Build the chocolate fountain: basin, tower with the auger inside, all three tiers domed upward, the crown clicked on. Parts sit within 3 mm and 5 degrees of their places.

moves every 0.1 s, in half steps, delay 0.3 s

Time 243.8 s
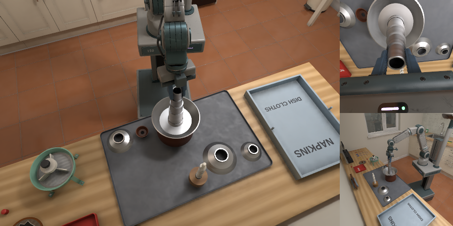C561 R506659355504599486595500533033e497573446

R500510500
R499508502
R499508502
R500508500
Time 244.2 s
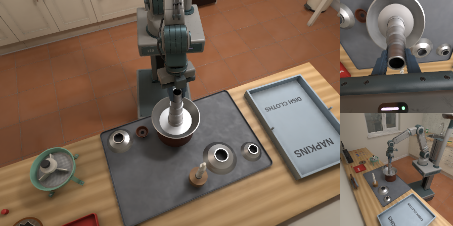C561 R506661355504599487595500533033e497574445

R500508500
R500506500
hold
hold
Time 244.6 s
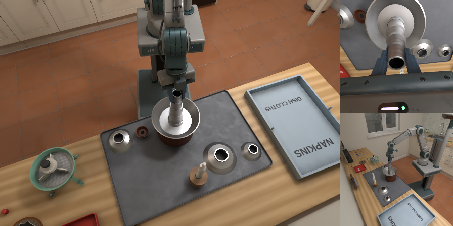C561 R506663355504599487595500533033e497574445

R500500500500500500527
hold
hold
hold
R499498502
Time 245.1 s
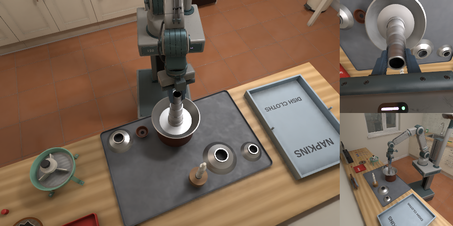C561 R506664355504599486595500533057e497574445

R499478502
R499456502
R500442500498502499497
R502442494494502498495
R509462475492502498500
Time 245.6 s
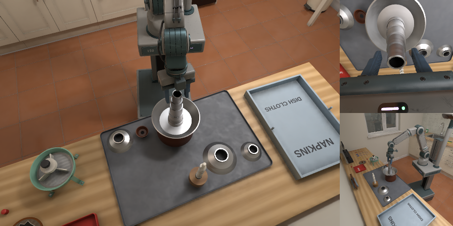C561 R506660355504599487595500533060e497573446

R519486453492504498497
R532512428488506497500
R538526413486506496496
R540530405485506496500
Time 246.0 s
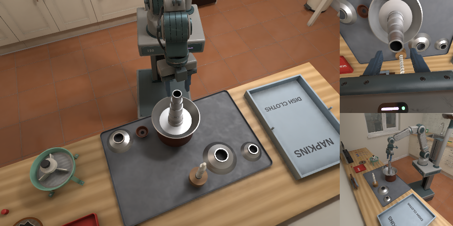C561 R506651353505598483595501531055e497572448

R543532402483508493496
R543532400483508493500
R541532399483506495496
R540536403483506495500
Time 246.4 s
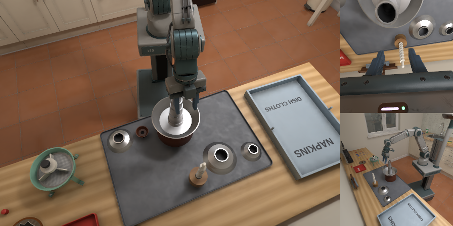C561 R514655335506596474596501527048e501579436

R536538412485506496500
R527540431
R519540453
R509532473496500499500
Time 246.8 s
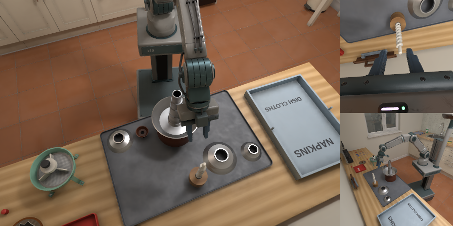C561 R524663312508592461598500521040e507596419

R504522486
R502510494
hold
hold
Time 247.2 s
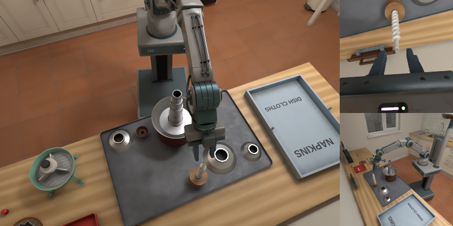C561 R527670303508591459598500521040e508603413

hold
R502514492
R504530486
R502534484
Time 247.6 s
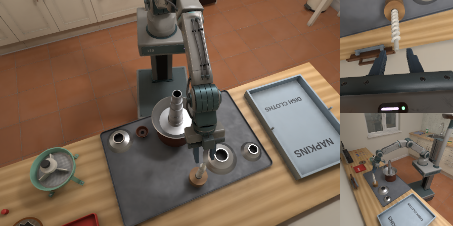C561 R528672302509590458598500521040e508604413

R501526488
R501518490
R502514494
R501508496
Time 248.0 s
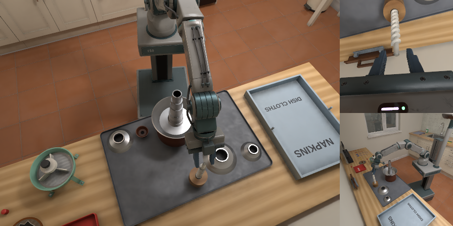C561 R528678299509590458598500521040e509609409

hold
hold
R500498500500500500460
hold
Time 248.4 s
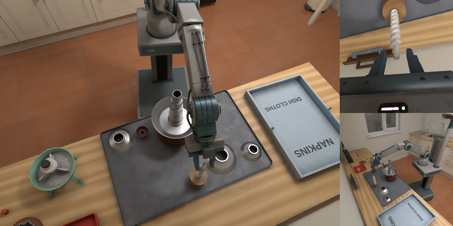C561 R528680298509590458598500521040e509611408

hold
hold
hold
hold
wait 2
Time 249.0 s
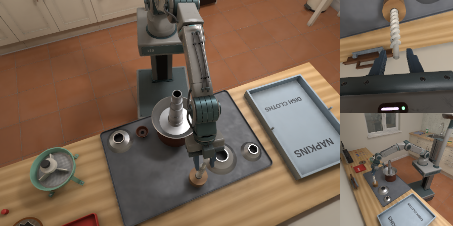C561 R529680298509590458598500521029e509611408

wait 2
R500480500
R500456500
R500438500
R498430501
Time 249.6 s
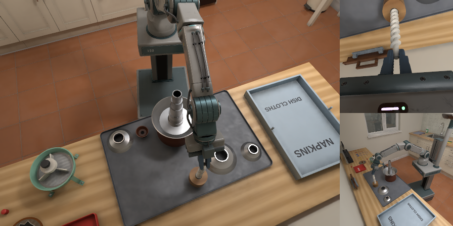C561 R529680298509590458598500521010e509610409

R496420507500502500500
R493412517
R487408534500502500500
R481412547
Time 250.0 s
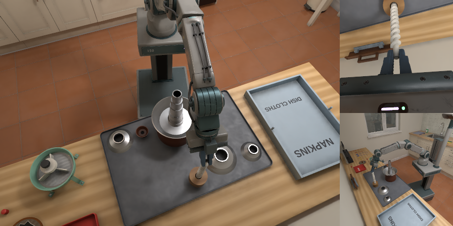C561 R528666299508590458598500520010e508607410

R478410552500502500500
R478410552
R480412553500502500500
R477414554502504501500
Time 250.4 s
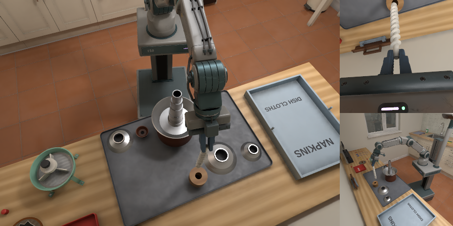C561 R526649305508590458598500519010e506598417

R476416558502504501500
R475418562500504500500
R474422568
R473426571500502500500
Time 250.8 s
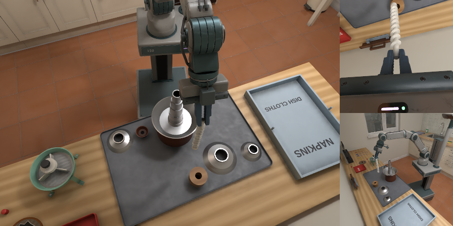C561 R520627318507590458599500516010e503583431

R470436575
R468446581502502501500
R466454582
R469462577500502500500
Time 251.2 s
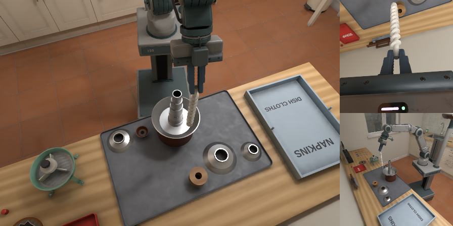C561 R514611333506590457599500514010e499573446

R476482560
R483500541
R490514520502502501500
R496520507
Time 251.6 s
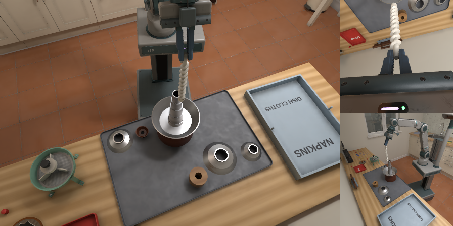C561 R508601350506590457599500513010e494567462

R499514502
hold
hold
hold
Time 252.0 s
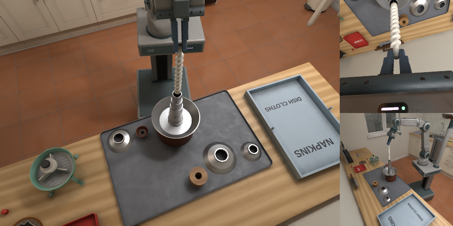C561 R506604354505590458599500512010e494566465

R500502500
R498504499
R498508499
R500514500
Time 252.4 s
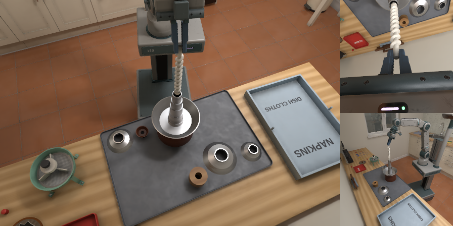C561 R506605354505590458599500512010e493566466

R499520502
R499524502
R500540500
R500556500
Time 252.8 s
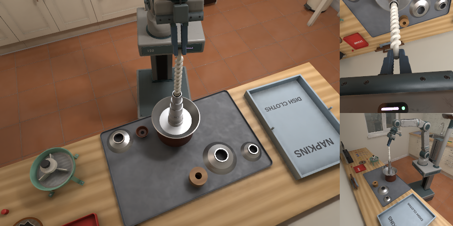C561 R506608354505590458599500512010e493566466

R500572500
R499578502
R499582502
R499582502
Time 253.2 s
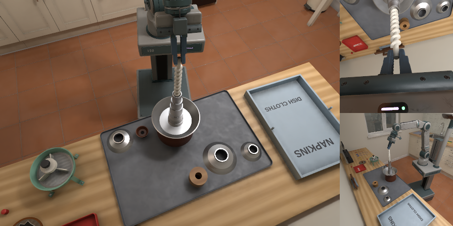C561 R506619354505590458599500512010e493566467

R499584502
R500580500
R500570500
R499560502
